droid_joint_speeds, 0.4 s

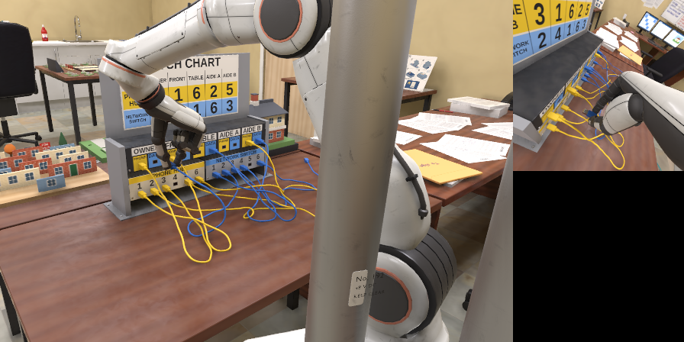R joints -35 23 86 -66 87 91, 649 240 175, 17 8 -98, 42 -91 0, 2, tips 23 47 178, 25 77 178, 9 65 88, -14 62 79, -32 59 71. Torso joints 369. Base. Camera -304 305 508, 90 -26 -36, -27 -96 2

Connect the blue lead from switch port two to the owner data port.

[0.03, 0.24, -0.24, 0.02, -0.12, 0.13, 1.00, 0.000, -0.010, 0.005, -0.002, 0.010, 0.007, 0.000, 0.000, 0.000, 0.000, 0.000, 0.000, 0.000, 0.000, 0.000, 0.000, 0.000, 0.000, 0.000]
